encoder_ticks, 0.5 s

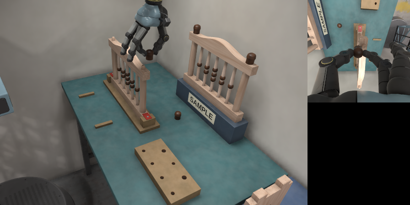R joints 57 35 57 98 -31 67 -165, 675 -193 351, -5 2 -100, -99 12 5, 22, tips 0 -26 175, 30 94 176, 0 20 177, -30 95 176. Torso joints 536. Base. Camera 145 -923 758, 49 64 -59, 81 -59 4
2702,2448,2693,3161,1698,2813,174,22,0,-26,175,30,94,176,0,20,177,-30,95,176,536,0,0,2048

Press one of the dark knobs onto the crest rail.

2712,2437,2689,3214,1694,2783,187,7,0,9,158,30,95,176,0,-29,146,-30,95,176,536,0,0,2048
